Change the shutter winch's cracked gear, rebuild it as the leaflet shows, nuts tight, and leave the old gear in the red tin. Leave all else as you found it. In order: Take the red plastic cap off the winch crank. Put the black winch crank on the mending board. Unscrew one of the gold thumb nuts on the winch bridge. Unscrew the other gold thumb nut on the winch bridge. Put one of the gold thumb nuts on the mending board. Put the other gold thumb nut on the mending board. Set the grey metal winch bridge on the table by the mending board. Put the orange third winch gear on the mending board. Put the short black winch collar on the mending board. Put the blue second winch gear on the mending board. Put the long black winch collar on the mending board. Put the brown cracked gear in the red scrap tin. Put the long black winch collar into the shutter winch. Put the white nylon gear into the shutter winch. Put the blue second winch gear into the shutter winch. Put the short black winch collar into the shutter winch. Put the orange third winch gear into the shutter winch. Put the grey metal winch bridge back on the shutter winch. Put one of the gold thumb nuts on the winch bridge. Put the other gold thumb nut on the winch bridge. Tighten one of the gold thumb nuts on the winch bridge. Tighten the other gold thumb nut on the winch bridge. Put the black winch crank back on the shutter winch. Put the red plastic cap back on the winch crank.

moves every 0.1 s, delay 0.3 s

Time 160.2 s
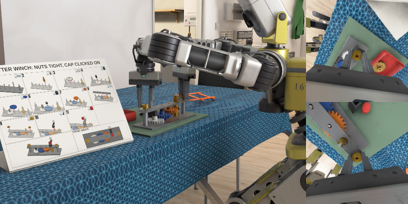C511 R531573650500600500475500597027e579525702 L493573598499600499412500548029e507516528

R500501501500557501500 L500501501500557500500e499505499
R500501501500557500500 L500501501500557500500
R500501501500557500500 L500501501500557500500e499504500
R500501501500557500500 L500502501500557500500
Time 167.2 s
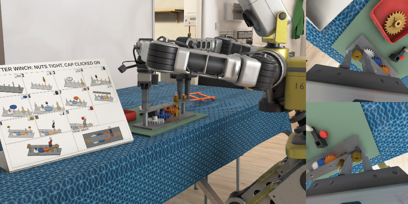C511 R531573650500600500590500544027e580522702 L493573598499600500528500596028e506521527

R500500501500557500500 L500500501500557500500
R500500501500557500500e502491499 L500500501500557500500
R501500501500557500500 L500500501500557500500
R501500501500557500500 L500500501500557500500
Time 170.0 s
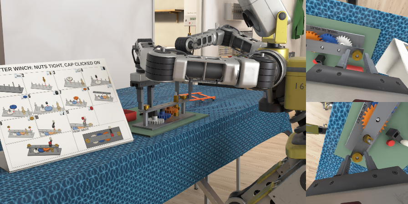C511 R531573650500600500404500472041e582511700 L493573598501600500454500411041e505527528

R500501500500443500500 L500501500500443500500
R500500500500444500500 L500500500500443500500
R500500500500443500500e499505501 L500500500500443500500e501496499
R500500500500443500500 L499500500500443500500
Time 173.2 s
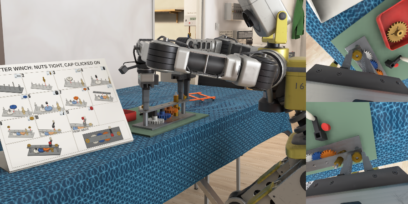C511 R531573650500600500578500562028e580522702 L493573598499600500508500600027e506522528

R500500501500557500500 L500500501500557500500
R500500501500557500500 L500500501500557500500
R500500501500557500500e501492499 L500500501500557500500
R500500501500557500500 L500500501500557500500
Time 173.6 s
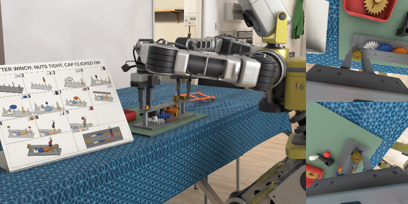C511 R531573650500600500599500484028e580521702 L493574598499600501580500561027e506523527

R500500501500557500500 L500500501500557500500e500501499
R500500500500558500500 L500500501500557500500
R501500500501558500500 L500500501500557500500
R501500500500557500500 L501500501500557500500
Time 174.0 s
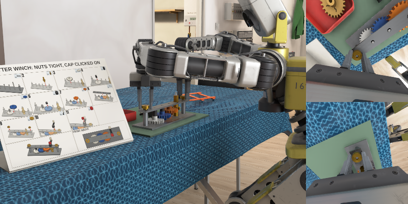C511 R531573650500600500554500416028e581518702 L493574598500600501598500482027e506525527

R501500500500556500500e501491498 L501500501500557500500e500502502
R500500500500557499500 L501500501500557500500
R500501500500557499500 L501500501500557500500
R500501500500557500500 L501500501500558500500e500500501
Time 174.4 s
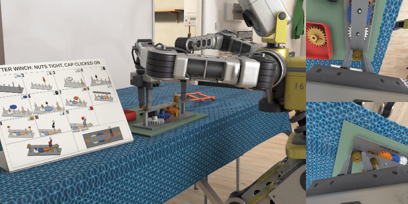C511 R531573650500600500473500404028e581515701 L492574598501600501552500415027e506526527

R500501500500557500500 L501500501500558500500
R500501500500557500500e502491498 L501500500500557500500
R500501500500557500500 L501500500500557500500
R500501500500557500500 L501500500500557500500
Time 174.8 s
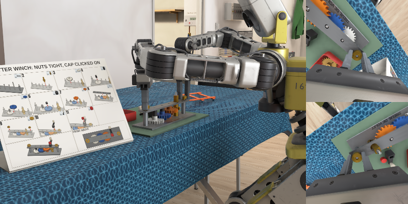C511 R531573650500600499411500455028e582513701 L492574598501600500471500404027e506527528

R500501500500553500500 L501500500500553500500
R500500500500534500500 L501500500500534500500
R500500500500513500500 L501500500500513500500
hold
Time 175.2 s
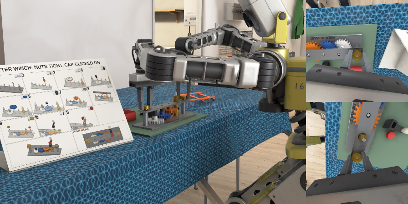C511 R531573650500600499406500535028e582509700 L493574598501600499411500455027e505529529

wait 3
R500501500
hold
hold
R500501500500477500513 L501500500500477500514e500497501
R500501500500453500500 L501500500500454500500
R500501500500443500500e498506501 L500500500500443500500e501496499
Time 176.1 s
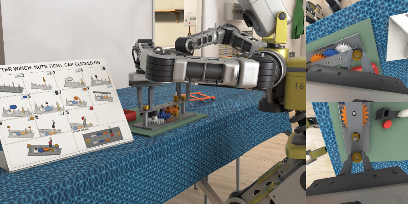C511 R531573650500600499411500545028e582509700 L493574598500600499406500466027e505529529

R500500500500443500500 L500500500500442499500
R500500500500443500500 L500499500500443500500
R500500500500443500500 L500500500500443500500e501496497
R500500500500443500500 L499500500500443500500
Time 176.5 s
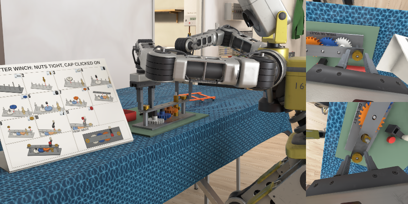C511 R531574650500600499402500483041e582511700 L493574598501600499445500416041e505528528

R500500500500443500500 L499500500500443500500
R500500500500444500500e500504502 L500500500500443500500
R500500500500444500500 L500500500500443500500
R500500500500443500500 L500500500500443500500e501494498
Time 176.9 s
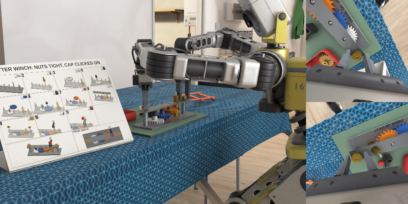C511 R531574650501600500447500415041e581515701 L493574598501600501526500403041e506527528

R500501500500443500500 L500501500500443500500
R500500500500443500500 L500500500500443500500
R500500500500443500500 L500500500500443500500
R500500500499443500500 L500500500500443500500e501495499
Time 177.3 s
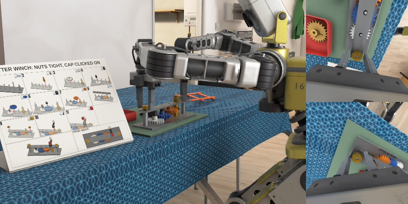C511 R531574650501600500527500404041e580517701 L493574598500600501589500454041e506525527

R500500500500443500500e501504502 L500500500500443500500
R500500500500443500500 L500500500500443500500
R500500500500443500500 L499500500501443500500
R500500500500443500500 L499500500501443500500
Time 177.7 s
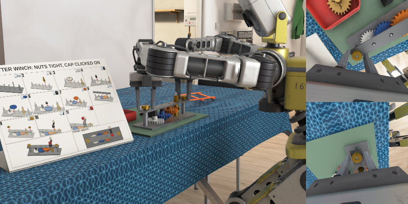C511 R531574650500600500590500456041e580520702 L493574598499600501593501536041e506523527

R500500500500443500500e500503501 L500499500500443500500e501495501
R500500500500443500500 L500500500500443500500
R500500500500443500500 L500500500500443500500
R500500500500443500500 L500500500500444500500e501494501
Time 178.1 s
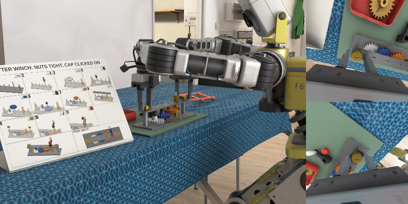C511 R531574650500600501593500537041e580522702 L492574598499600500536500593041e506522527

R500500500500443500500 L500500500500444500500
R500500500500443500500 L500500500500443500500
R500501500500443500500e500501500 L500500500501443500500
R500500500500443500500 L501500500501443500500
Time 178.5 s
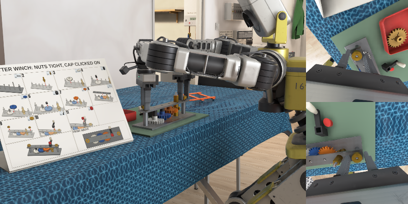C511 R531574650499600500534500594041e580525703 L492574598499600499456500590041e507520528

R500500500500451500460 L501500499500450500460e501494500
R499500500500490500500 L500500500500489500500
R500500500501532500500 L500500500500532500500
R500500500500553500500 L500500500500553500500
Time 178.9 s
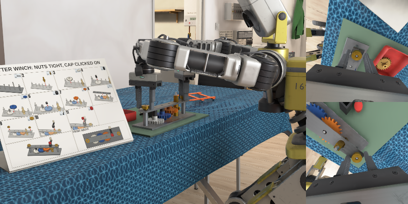C511 R531574650500600499454500589040e580526703 L493574598500600499404500528040e507519528

R500500500500556500500 L500500500500557500500e500502499
R500500500500557500500 L499500500500557500500
R500500500500557500500 L499500500500557500500
R500500500500557500500e501492499 L499500500500557500500
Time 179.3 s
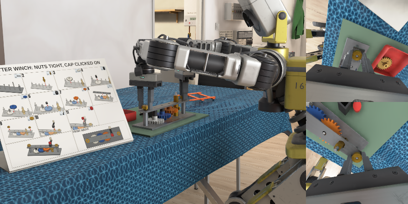C511 R531574650499600500496500600029e580525703 L493574598499600499424500565027e507520528

R500500500500557500500 L499500500500557500500
R500500500500557500500 L499500501500557500500e500501499
R500500500500557500500 L499500501500557500500
R500500500500557500500 L499500501500557501500
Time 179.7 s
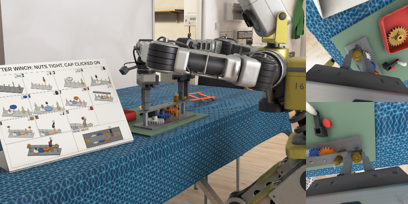C511 R531574650499600500571500570029e580523702 L493574598499600500498500600027e506522527

R500500500500557500500 L499500501500557501500
R500500500500557500500 L500500501500557501500
R500500500500557500500e501493499 L500500501500557501500e500500499
R500500500500557500500 L500500501500557500500
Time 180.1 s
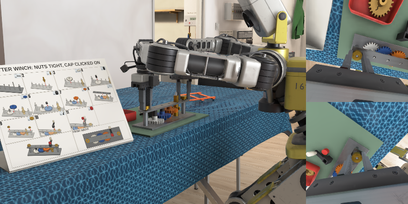C511 R531574650500600500600500494029e580521702 L493574598499600501573500568027e506524527

R500500500500557500500 L500500501500557500500
R500500500500557500500 L500500501500557500500
R500500500500557500500e502492499 L500500501500557500500e499502501
R500501500500557500500 L501500501500557500500
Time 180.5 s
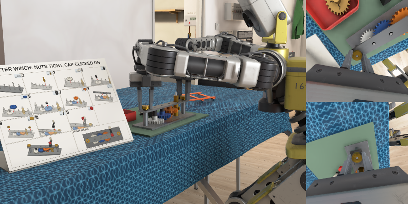C511 R531574650500600500562500422029e580519702 L493574598500600501600500492027e506525527

R500501500500557500500 L501500501500557500500
R500501500500557500500 L501500501500557500500
R500501500500557500500e502492499 L501500501500557500500e500501501
R500501500500557500500 L501500501500558500500
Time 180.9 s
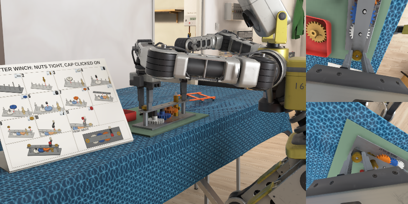C511 R531574650500600500484500401029e581516701 L492574598501600501561500421027e506527528

R500501500500557500500 L501500501500558500500
R500501500500557500500 L501500500500557500500e500501500
R500501500500557500500 L501500500500557500500
R500501500500557500500e502489497 L501500500500557500500
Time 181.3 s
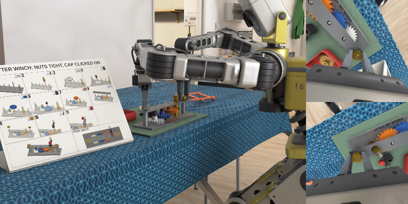C511 R531574650500600500416500446029e581513701 L492574598501600500482500402027e505528528

R500501500500553500500 L501500500500553500500
R500501500500534500500 L501500500500534500500
R500501500500513500500 L501500500500513500500
hold
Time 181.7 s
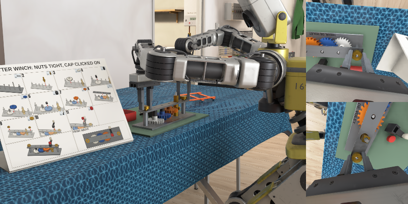C511 R531574650500600499403500526029e582509700 L493574598501600499415500447027e505528529

hold
R500500500500476500512 L501500500500477500514
R500500500500453500500 L501500500500454500500e500498500
R500500500500444500500 L501500500500443500500
